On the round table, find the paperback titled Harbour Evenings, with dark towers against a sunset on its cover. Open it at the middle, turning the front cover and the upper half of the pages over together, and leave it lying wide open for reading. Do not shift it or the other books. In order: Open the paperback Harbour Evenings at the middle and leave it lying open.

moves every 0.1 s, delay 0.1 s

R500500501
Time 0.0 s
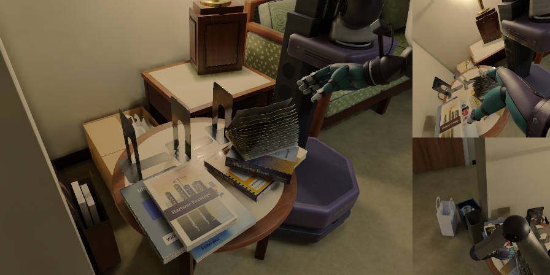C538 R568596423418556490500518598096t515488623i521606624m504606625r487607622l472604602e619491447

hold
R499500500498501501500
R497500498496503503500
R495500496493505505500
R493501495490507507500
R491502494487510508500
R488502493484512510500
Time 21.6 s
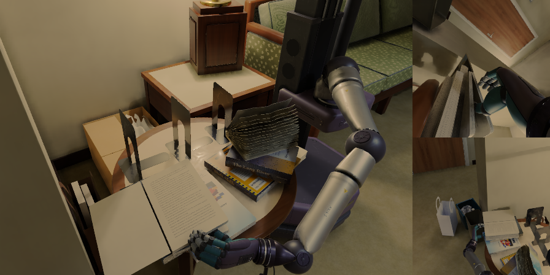C538 R500663361421491560442478421040t518517625i521573626m504571626r487571622l473573609e612632411

R503498503499500503500t498503499i500495499m500499499
R503498503498500503500t498507498i500493498m500498499
R503498503i500494499
R502498504498501502500t498510499i500492499m500495500r500497500l500496500
R502498504498501503500i500492499r500496500
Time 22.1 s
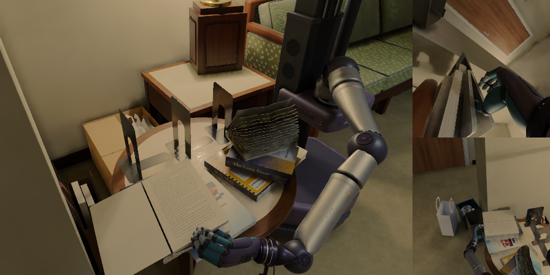C538 R501662362421490561443474422033t519521624i521569625m504568624r487566621l473568609e613633411

R502498504t497508499i500494499m500499500r500505500l500504500
R502499504499500503500t497508499
R502499504499500502500t496505499i500497500e499500499
R502499504499501503500t496502500i500498500m500501501
R502498504498501502500t496500500i500499500m500502501
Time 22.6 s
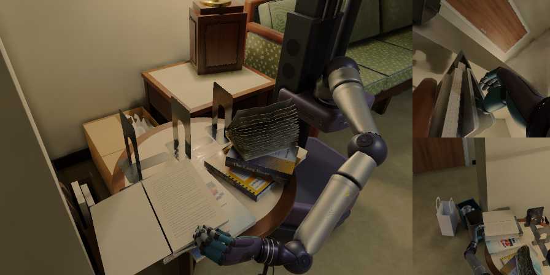C538 R502662363422488561444469423028t519525624i521568625m504567625r487571622l473572609e613634411

R502498504498500502500t496499500i500494500m500496500r500494500l500495500
R502498504498500502500t496498500i500495500m500496500r500489500l500490500
R501499504499500503500i500497500r500490500
R501499504499501503500t497499500
R501499504498502502500l500498500
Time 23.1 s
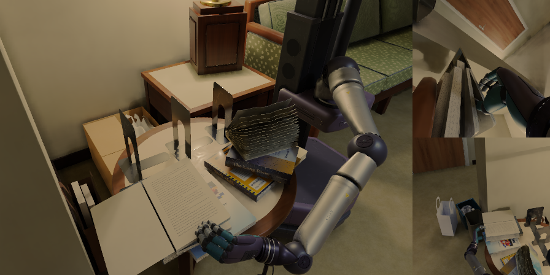C538 R503662364423487562445465424027t518522624i520565626m504564625r487560622l472562609e613635411

R501498504498502502500t497499500
R501498504497503502500
R502499504
R502499504498503502500m500501500
R502499504498502501500
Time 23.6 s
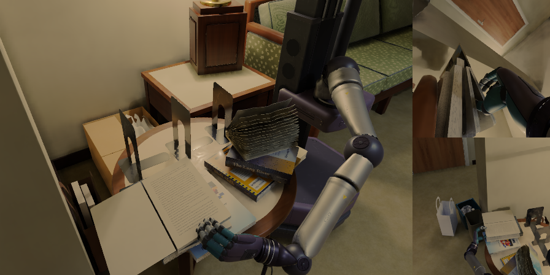C538 R503662366425487565443461427028t518521624i520565625m504564625r487560622l472561609e612636412

R501499504498502501500
R501499504498502500500
R501500503499502500500
R501500503499503500500t498499500
R502500504
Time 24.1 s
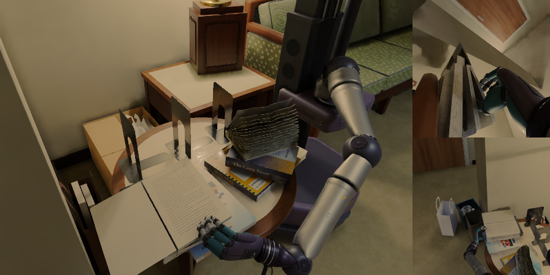C538 R504662367428488568441459430028t517522624i520565625m504565625r487560622l472561609e610637412

R502500504499502500500
R502500504499502500500
R501500503499502500500
R501500502
hold
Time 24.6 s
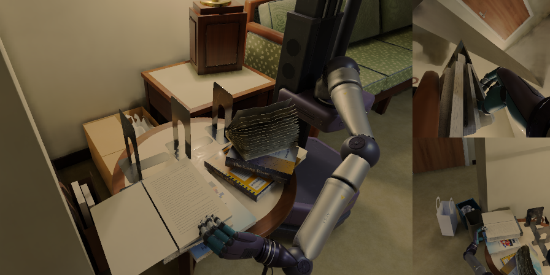C538 R504662368430489570439458433028t516522624i520565625m504565625r487560622l472561609e609637412

hold
R499495501497502504500
R498490502496505507500
R497486502499505504500
R497484500504504498500t498503500i501505500m500505500r500508500l500508500
R497483499507501493500t497505500
